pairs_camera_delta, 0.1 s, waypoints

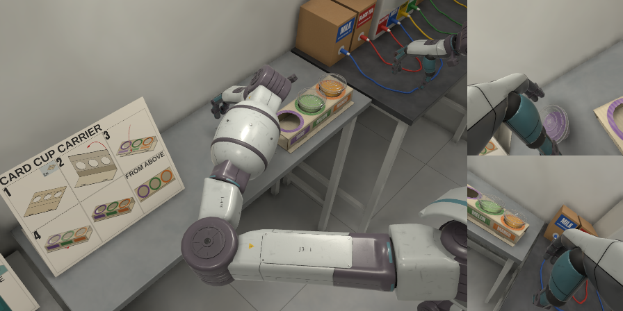R 571 -258 1555, -7 60 80, -70 -60 39, 75, tips 21 10 153, 30 106 155, 6 105 155. L 15 -98 1413, -1 65 76, 74 51 -43, 119, tips 21 14 152, 30 -130 153, 6 -130 155. Base. Camera 1982, 0 -65 -76

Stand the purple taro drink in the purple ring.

R: position x=-1 y=+0 z=+0 grip=-1 thumb thumb_x=+0 thumb_y=+0 thumb_z=+0 index index_x=+0 index_y=+0 index_z=+0 middle middle_x=+0 middle_y=-1 middle_z=+0 | L: position x=+0 y=+1 z=+1 rotation rx=+0.0 ry=-0.1 rz=+0.0 thumb thumb_x=+0 thumb_y=+0 thumb_z=+0 index index_x=+0 index_y=+3 index_z=+0 middle middle_x=+0 middle_y=+1 middle_z=+0 | base forward=+0 left=+0 turn_left=+0.0
